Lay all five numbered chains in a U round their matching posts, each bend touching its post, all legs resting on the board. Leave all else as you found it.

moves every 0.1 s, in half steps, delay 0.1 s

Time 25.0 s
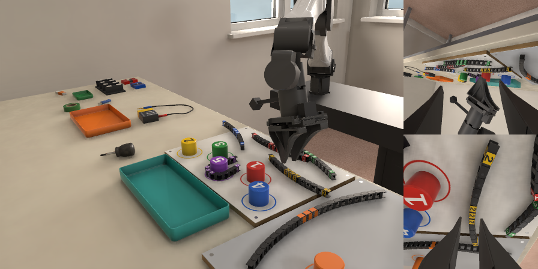C523 R540583417512591460588509547025 L605568418424558529488531406075

R511482488490492500500
R516514491497494498500
R521548495502496494500
R521560490500496493500
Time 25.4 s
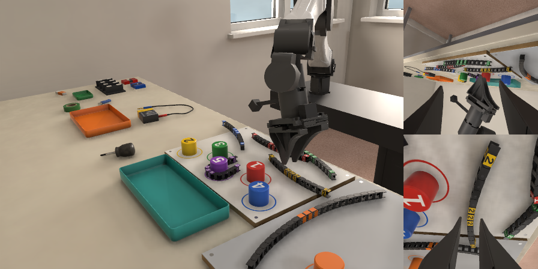C523 R541585417513591461587508548025 L605568418424558529488531406075

R520566485
R522572486500500493500
R522572486501502491500
R521564490
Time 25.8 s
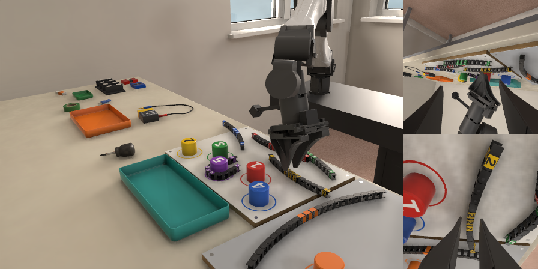C523 R542590416514591461587508548025 L605568418424558529488531406075

R517552493503504492500
R515542496
hold
R515536496
hold
R515536496502502494484
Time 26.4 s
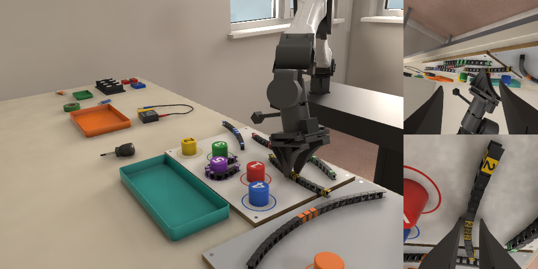C523 R542592416514591461588507547025 L605568418424558529488531406075

hold
R512536496502500494500
hold
hold
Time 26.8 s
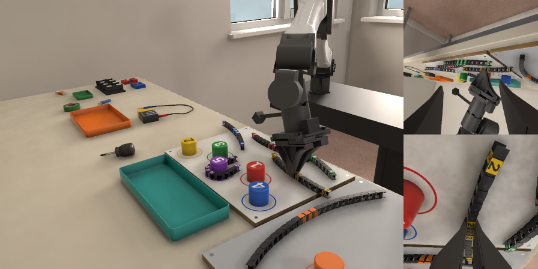C523 R543592416515591461588505547010 L605568418424558529488531406075

R506534495501500496497
R507534493501500496506
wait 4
R492484501499502502500
R477440508498504506500
R474418513
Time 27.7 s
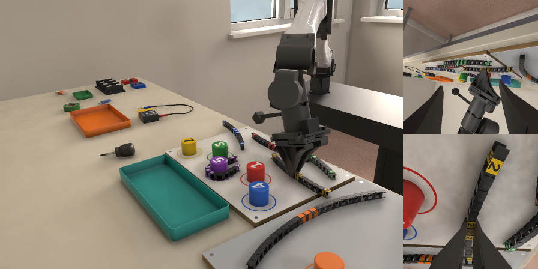C523 R542591416515591461588505547010 L605568418424558529488531406075

R476402517498500506500
R467390523495496504500
R453390536494492501500
R434412556497486498500
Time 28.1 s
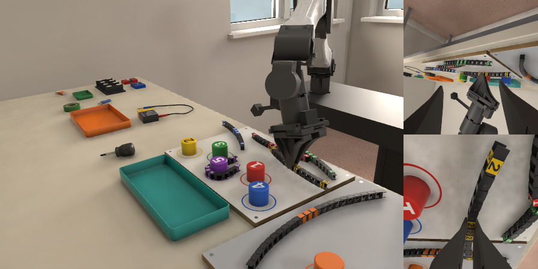C523 R539584419514591462588505547010 L605568418424558529488531406075

R418444572499484494500
R409480588502480490500
R406504593506478487500
R406508586504476488500
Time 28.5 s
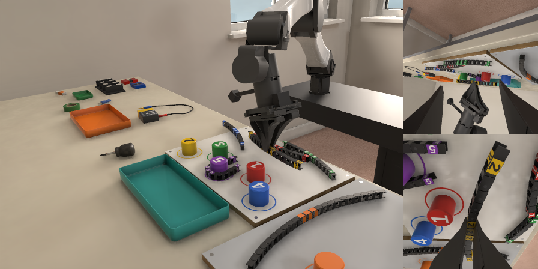C523 R524579429516591463587505550010 L605568418424558529488531406075

R409512578501474491500
R414516574500472493500
R416506568497472500500
R409480556488476511500
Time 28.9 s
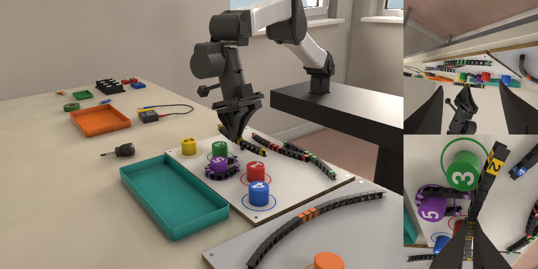C523 R507578439517591462582508556010 L605568418424558529488531406075

R408466548485480519500
R408468538480484522500
R406480530478486524500
R409502522480490522500
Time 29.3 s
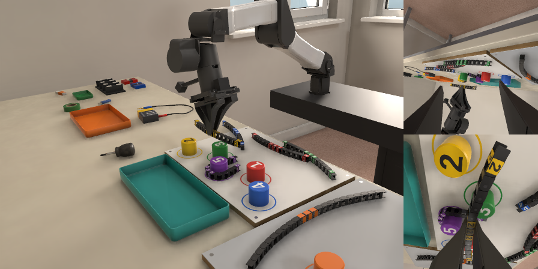C523 R494577448513590459579516560010 L605568418424558529488531406075

R412516511482492522500
R411508499480492525500
R409496487479494527500
R412496480479494527500
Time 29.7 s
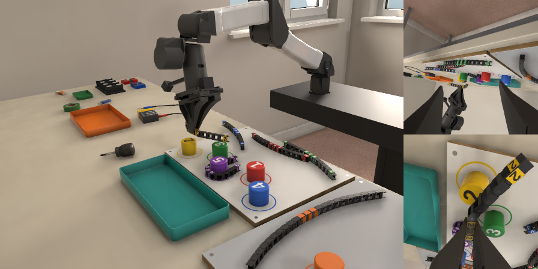C523 R482577452505589454576527560010 L605568418424558529488531406075

R422502479480496522500
R442510482484496516500
R459514486
R471516485
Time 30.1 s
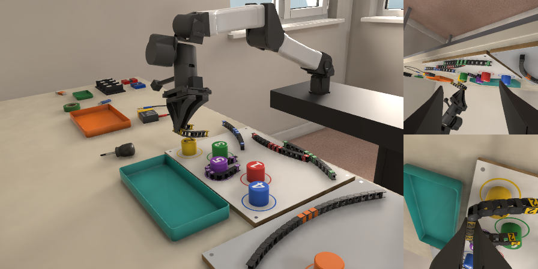C523 R474576451497586449573536558010 L605568418424558529488531406075

hold
hold
hold
R490518490499502502500
R491528491503508500500
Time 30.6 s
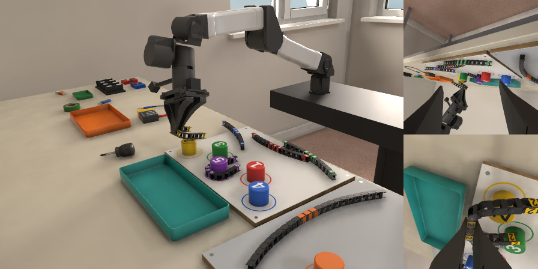C523 R473576451497586449572537558010 L605568418424558529488531406075

R491540489505512496500
R490554490506516495500
R492572497509514494500
R507588505514512490500
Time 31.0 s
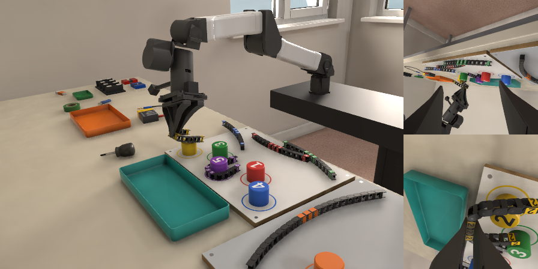C523 R473580450496586450575535555010 L605568418424558529488531406075

R504576501512510494500
R506580499511506495500
R507578500511506495500
R508568503511504495500
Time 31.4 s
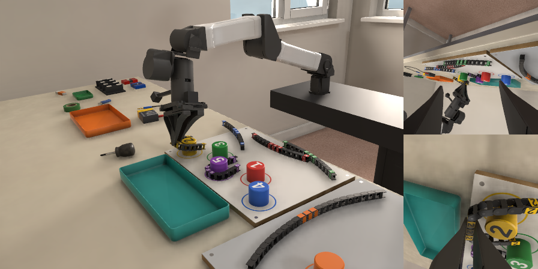C523 R473585450497588452577533554010 L605568418424558529488531406075

R506554502
hold
hold
R500542500507502500510
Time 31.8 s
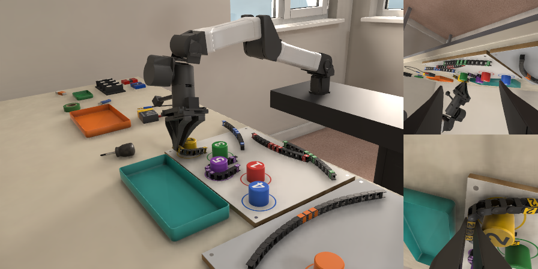C523 R474588450498588453578531554010 L605568418424558529488531406075

R500540500507502500508
R509544504
hold
hold
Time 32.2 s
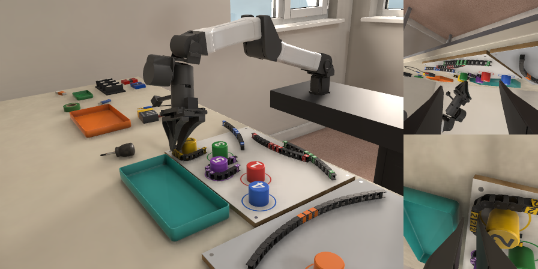C523 R473588449496588453578532554018 L605568418424558529488531406075

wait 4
R489470488496504512500
R474414477490506525500
R475402483492514529500
R481402489496528527500
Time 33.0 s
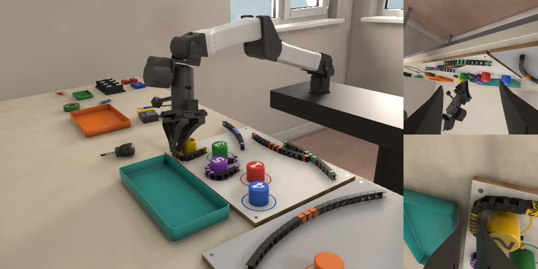C523 R473589449495588454578532553018 L605568418424558529488531406075

R482432490497554518500
R482472490495582504500
R484510491488610489500
R490536500481632475500
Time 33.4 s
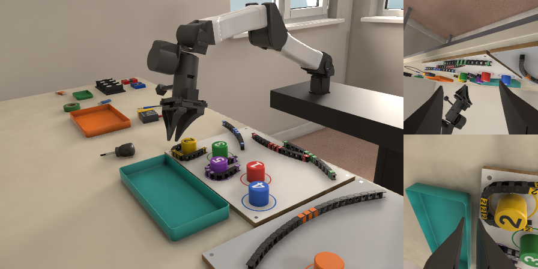C523 R472580448481587455585538537018 L605568418424558529488531406075

R481538506471648468500
R473536508462656466500
R471530497454652465500
R473520486449642469500
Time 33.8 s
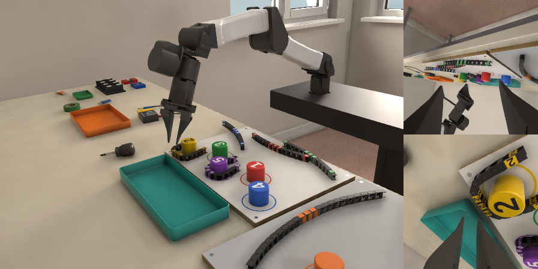C523 R471581448469586460595528485018 L605568418424558529488531406075

R472514488454622475500
R471514499464600482500
R472514505474570489500
R475516507485546494500
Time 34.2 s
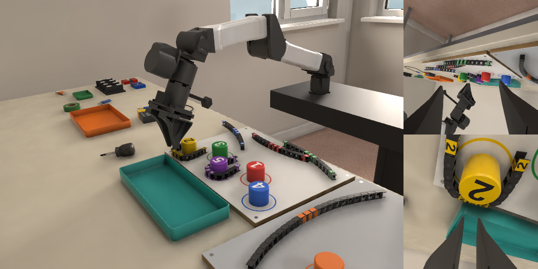C523 R470583447459584464571505430018 L605568418424558529488531406075

hold
hold
R481482499494510508534
R475458494491504516500
